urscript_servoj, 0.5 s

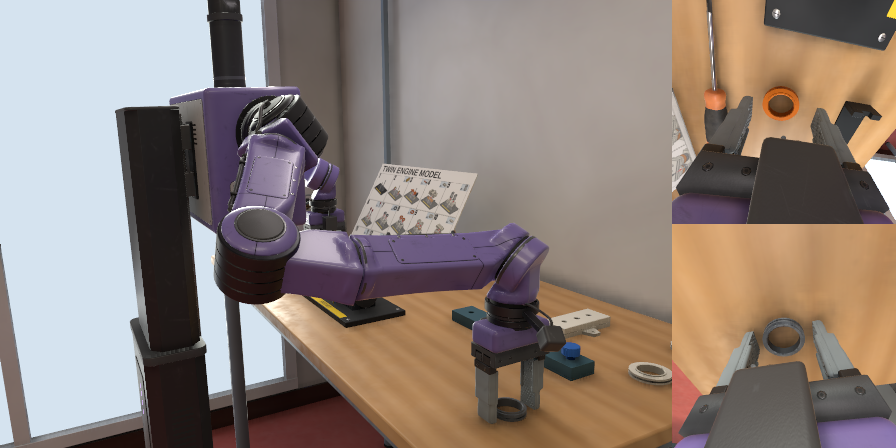R joints 127 133 44 115 -87 -104 -63, 263 -535 14, 0 0 -100, 100 -2 0, 66. L joints 94 60 60 138 -85 -84 13, 318 181 59, 0 0 -100, -100 2 0, 72. Torso joints 794. Base. Camera -248 -1070 416, 42 89 -19, 90 -44 -4
servoj([2.2128, 2.3283, 0.7627, 2.0152, -1.5179, -1.8085, -1.1057]) # right
rq_move(77) # right
servoj([1.6437, 1.0494, 1.0393, 2.4030, -1.4848, -1.4624, 0.2339]) # left
rq_move(59) # left
set_torso([0.794])
set_base([0.000, 0.000, 0.0000])

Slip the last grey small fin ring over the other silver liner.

servoj([2.2002, 2.3266, 0.7843, 2.0302, -1.4986, -1.8246, -1.0933]) # right
rq_move(156) # right
